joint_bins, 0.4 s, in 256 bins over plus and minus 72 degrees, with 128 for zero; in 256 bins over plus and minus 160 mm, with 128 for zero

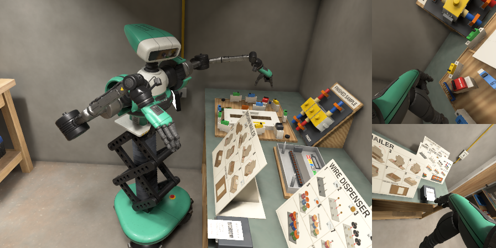R joints 36 85 10 112 86 -93 21, 430 -407 310, 0 0 -100, 100 0 0, 96, tips 15 -12 123, 21 106 124, 4 106 125, -13 107 122, -28 104 102. L joints 121 96 -103 76 71 -63 -2, 425 728 159, -9 25 -96, -93 -36 0, 67, tips 15 11 123, 16 -100 126, 7 -43 74, -10 -40 66, -21 -39 60. Torso joints 237. Base. Camera 921 -1040 826, -47 74 -49, 84 55 3

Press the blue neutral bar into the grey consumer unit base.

128 126 130 128 127 126 128 255 128 128 128 128 128 128 128 128 128 128 128 128 128 128 128 108 108 118 91 157 155 112 180 128 128 128 128 128 128 128 128 128 128 128 128 128 128 128 128 128 128 128
